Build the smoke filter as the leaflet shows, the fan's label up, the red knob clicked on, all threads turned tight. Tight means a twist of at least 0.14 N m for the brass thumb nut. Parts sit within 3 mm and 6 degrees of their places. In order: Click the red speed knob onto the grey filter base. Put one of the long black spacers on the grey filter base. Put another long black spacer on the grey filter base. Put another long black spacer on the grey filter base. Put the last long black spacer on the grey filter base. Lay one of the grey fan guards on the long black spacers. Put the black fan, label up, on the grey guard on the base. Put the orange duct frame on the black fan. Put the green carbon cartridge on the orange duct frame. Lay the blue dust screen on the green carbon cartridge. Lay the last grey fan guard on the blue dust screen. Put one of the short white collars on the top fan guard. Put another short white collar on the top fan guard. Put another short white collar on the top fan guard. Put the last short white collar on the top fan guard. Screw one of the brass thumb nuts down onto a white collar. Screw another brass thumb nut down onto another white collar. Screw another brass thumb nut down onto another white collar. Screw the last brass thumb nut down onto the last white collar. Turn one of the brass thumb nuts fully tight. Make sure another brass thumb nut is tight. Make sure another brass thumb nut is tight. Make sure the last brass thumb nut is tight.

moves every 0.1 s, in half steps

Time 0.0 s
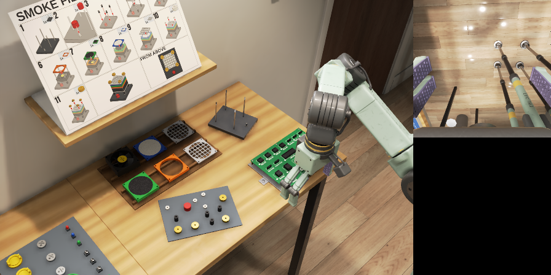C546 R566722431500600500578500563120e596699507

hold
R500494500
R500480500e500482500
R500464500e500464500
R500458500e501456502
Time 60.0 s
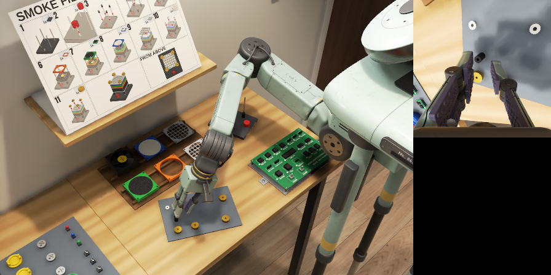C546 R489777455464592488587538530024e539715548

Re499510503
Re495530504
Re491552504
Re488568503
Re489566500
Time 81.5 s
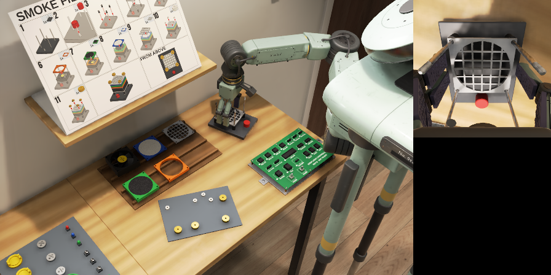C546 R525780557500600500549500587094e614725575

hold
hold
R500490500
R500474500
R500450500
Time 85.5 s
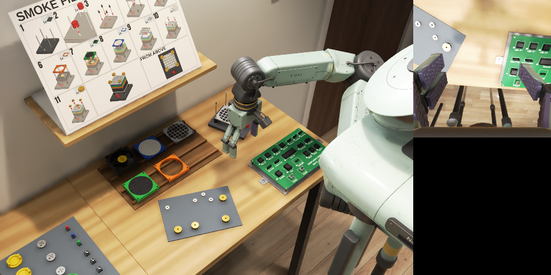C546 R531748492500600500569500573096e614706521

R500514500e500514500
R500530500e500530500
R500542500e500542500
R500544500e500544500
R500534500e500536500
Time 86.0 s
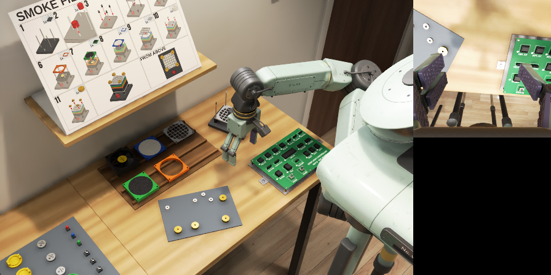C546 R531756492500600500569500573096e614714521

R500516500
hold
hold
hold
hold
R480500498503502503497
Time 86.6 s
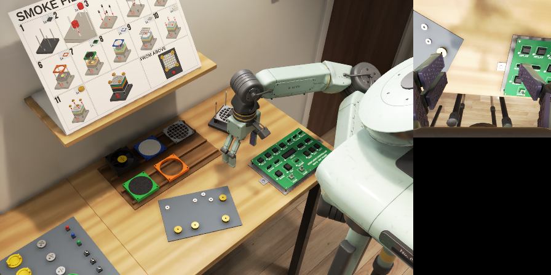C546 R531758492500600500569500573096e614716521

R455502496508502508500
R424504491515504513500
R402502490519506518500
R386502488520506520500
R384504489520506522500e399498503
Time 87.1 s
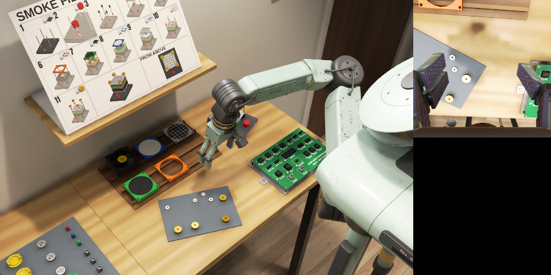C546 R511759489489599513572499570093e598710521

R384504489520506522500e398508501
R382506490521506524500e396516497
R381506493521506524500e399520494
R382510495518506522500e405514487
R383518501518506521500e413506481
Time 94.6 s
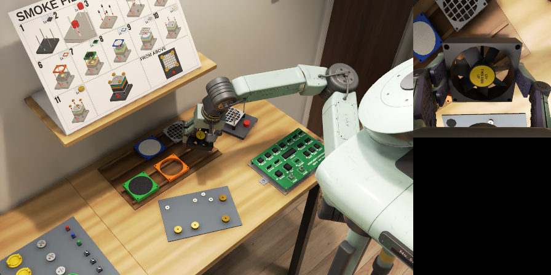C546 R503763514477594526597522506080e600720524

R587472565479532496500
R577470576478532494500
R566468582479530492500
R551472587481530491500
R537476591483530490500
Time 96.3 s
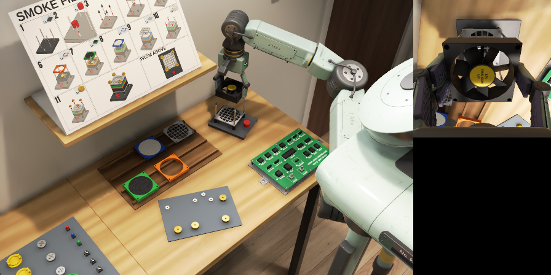C546 R526754558500600500587500451080e606716522

R497508497500502500500
R495518493
R498524494
R499524498
R500520500
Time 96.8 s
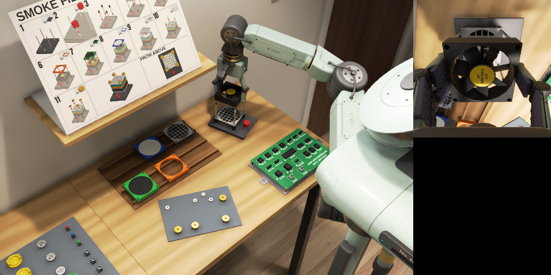C546 R525758557500600500587500450080e606718523

R500514500
R500510500
R500510500
R500512500
R500514500
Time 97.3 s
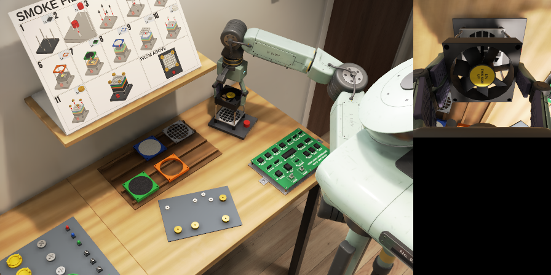C546 R525762557500600500587500450080e607719523

R500510500
R498506501502498499500
hold
R499502498
hold
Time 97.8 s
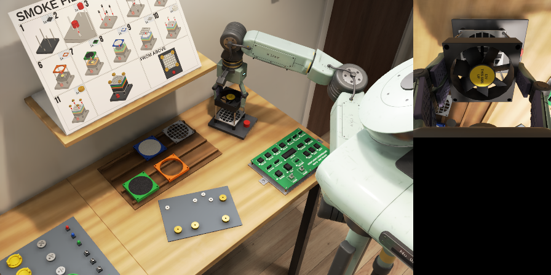C546 R525764557501600501587500451080e607720523

R501502497500502500500
R502502499
R501502502
R499502503
R498504501
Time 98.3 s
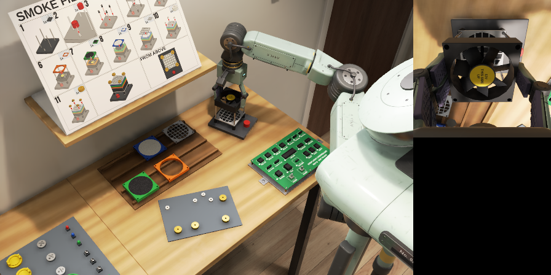C546 R525764557501600500587499450080e607720523

R500520500
R500538500
R500554500
R500556500
R500546500
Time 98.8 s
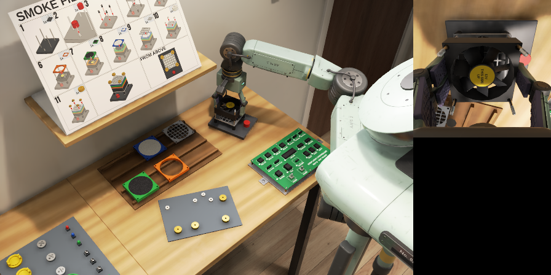C546 R525774557501600501587500450080e608725524

R500530500
R500512500
R500504500
hold
hold
R500502500500498500513
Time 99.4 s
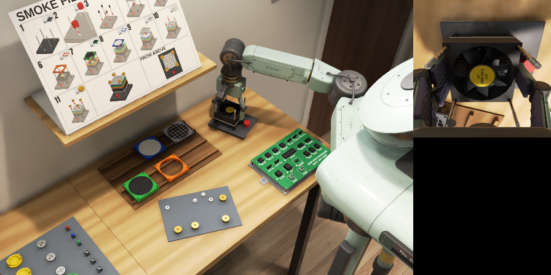C546 R525778557501600500587500450080e609727525

hold
R500500500500500500500
hold
hold
hold
R500490500
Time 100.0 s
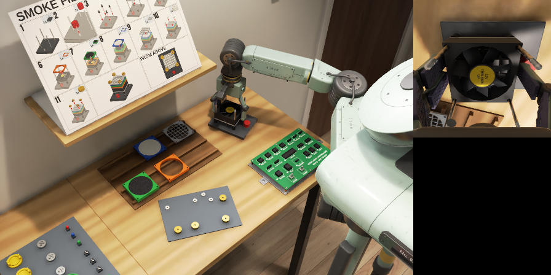C546 R525778557501600500587500451093e609727525

R500472500
R500446500
R500422500
R499418498
R498432496
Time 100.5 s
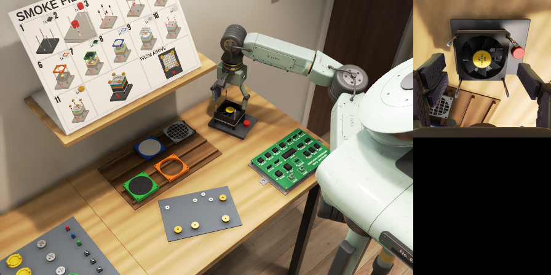C546 R525764557501600501587500450093e607720523

R499454487501494502500
R500478476504488505500
R500494459505480507503
R498502444508472508500
R495506434508468509500
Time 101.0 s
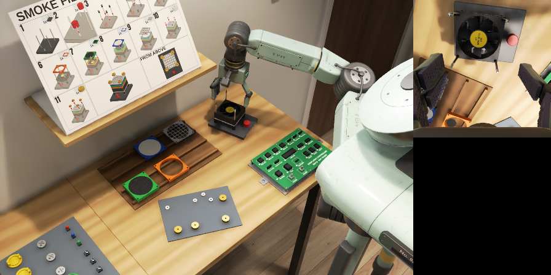C546 R525758549496600504593505463096e612718522

R495508433508468509500
R493512433510466509500
R489518430512466508500
R481520432511466506500
R473520433511466504500
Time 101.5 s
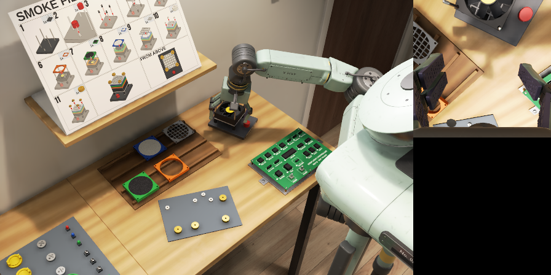C546 R522761531486598512599515494096e619721521

R462520432510464502500
R452520436512466502500
R442520436513464499500
R435520441512464497500
R429520442512464497500
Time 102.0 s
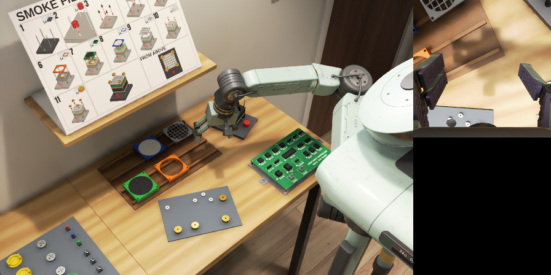C546 R509767514481597518595513527096e608720523

R427520447512466497500
R422520447513464494500
R420518447513464494500
R425516452511468495500
R435516461509474496500
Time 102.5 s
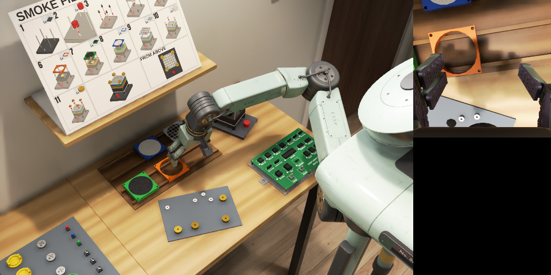C546 R489772500480595522583504556096e584718524

R448512470507478497500
R465508480506484498500
R482502488
R493500494501496502500
hold
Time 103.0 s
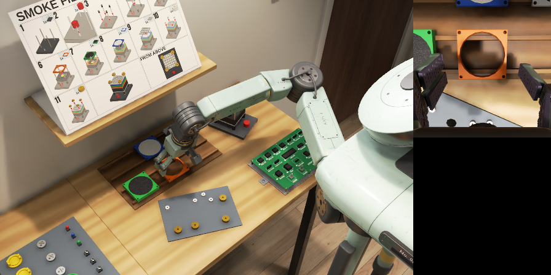C546 R481773496480595524576500565096e574718522

R501500502500500500500
hold
hold
hold
R492514508
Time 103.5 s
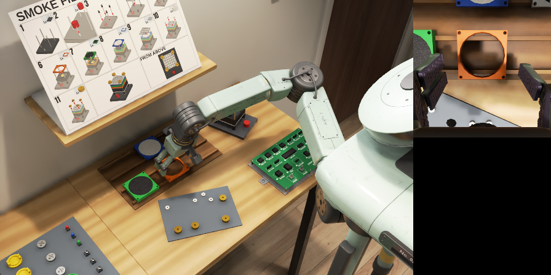C546 R481774496479595524575500566096e574718522

R487530515
R487538515
R491534510497500499500
R496522506493500494500
R499510503489500490500
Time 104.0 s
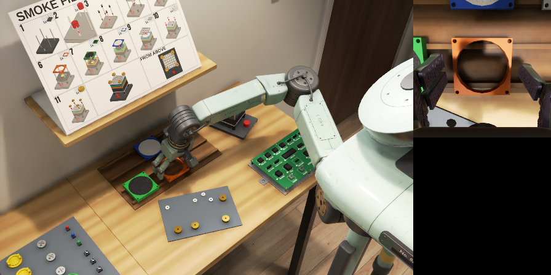C546 R479781499481596522575500566096e573722523

R498506501484500487500
R498504501483500486500
R499504503482500484500
R498504501482500484500
R499504503483500486500
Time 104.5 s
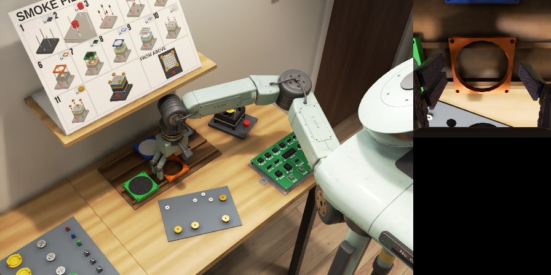C546 R478782499494600507575500566096e568725523

R498504501487500490500
R498504501493500494500
R500508500498500494500
hold
R500504500500500500500
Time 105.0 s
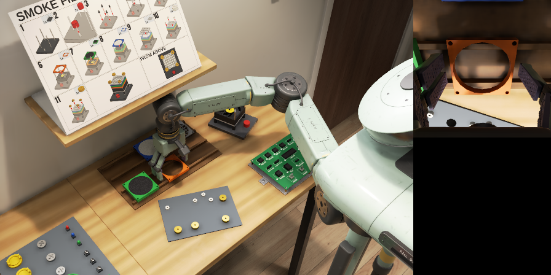C546 R478784499500600500575499566096e565727522

hold
R500500500500500500475
hold
hold
hold
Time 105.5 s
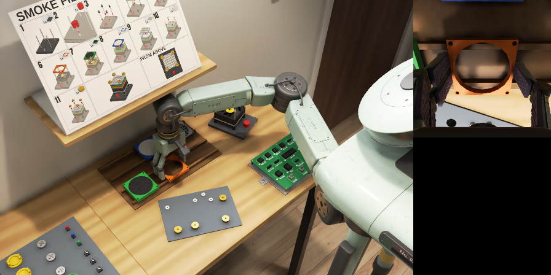C546 R478784499500600500575500566080e565727522

hold
hold
hold
hold
R502496499501502502500
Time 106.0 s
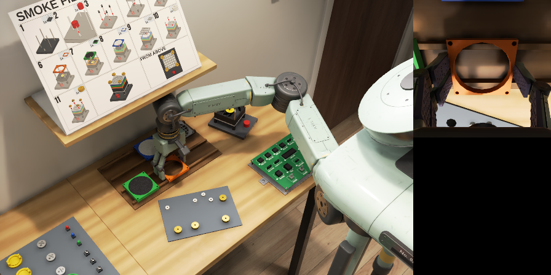C546 R478784499500600500575500566079e565727522

R507492497503504503500
R518486490507506506500
R532482484511512510500
R547474484513518514500e553476507
R558466488513522516500e569472507
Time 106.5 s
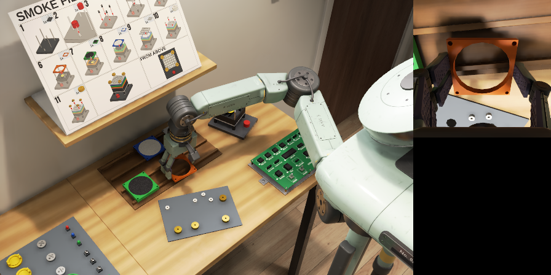C546 R486779496492599510582501557079e573723523

R569460503511526515500e581474506
R577458521505532511500
R580456539498536510500
R580458553494538507500
R575462563492538506500
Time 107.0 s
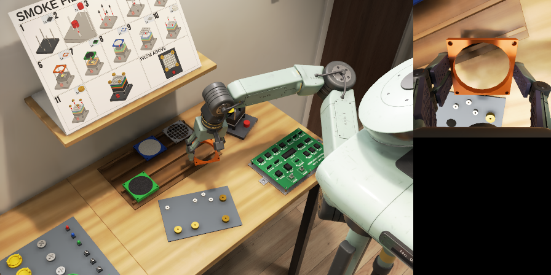C546 R506768504485598515595510530079e598718524

R573464568491538504500
R569466575490538502500
R563468575489536500500
R553468577488536498500
R544470581488538498500
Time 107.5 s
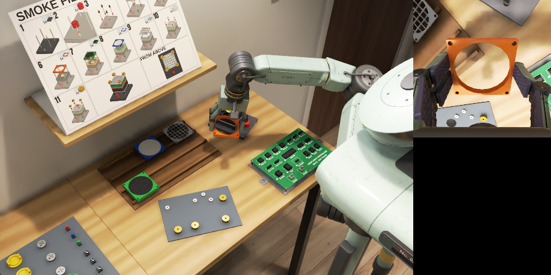C546 R522759524488599510599513496079e617718520

R529476581489536496500
R519482583491536493500
R509486586492534492500
R503490588492534492500
R498494581492532492500
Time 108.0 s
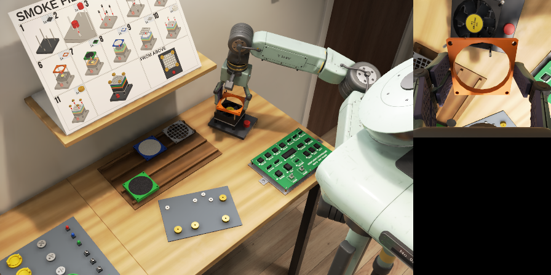C546 R526755546495600503593505464079e614716520

R497498573494528492500
R496500556497522493500
R496500537498514496500
R498500520499508498500
hold
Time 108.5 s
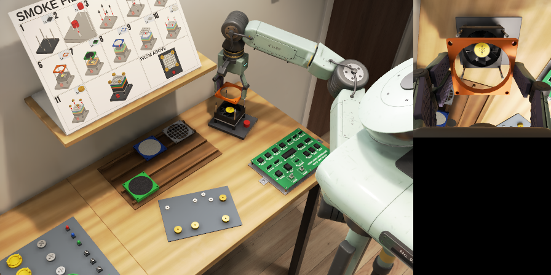C546 R525755557500600499587500450079e606715522

hold
hold
R500510500
R499522498
R500526500
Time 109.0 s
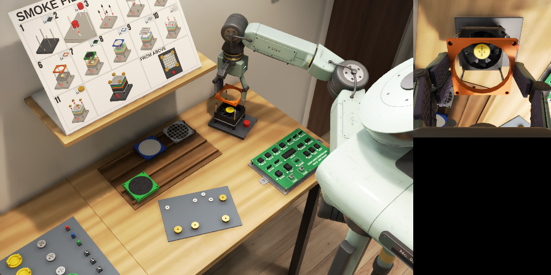C546 R525758557500600500587500450079e606716522

R498522501
R500516500
R500512500
R500510500
R500510500
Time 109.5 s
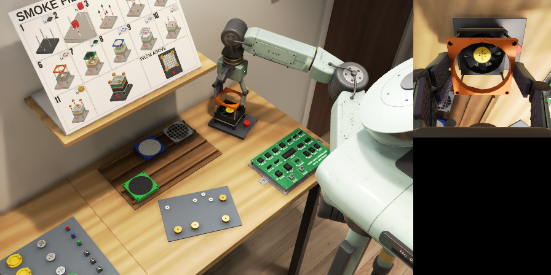C546 R525761557500600500587500450079e607718523

R500512500
R500514500
R500512500500498500500
R498508501
R498504501
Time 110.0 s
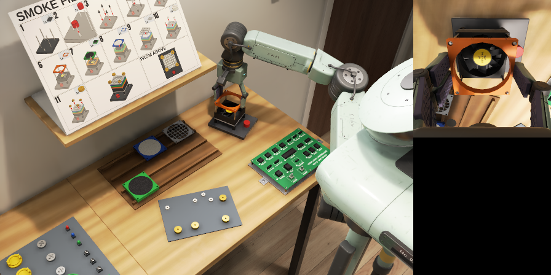C546 R525764557500600500587500451079e607719523

R499502498
hold
R502502499500502500500
hold
R501504502
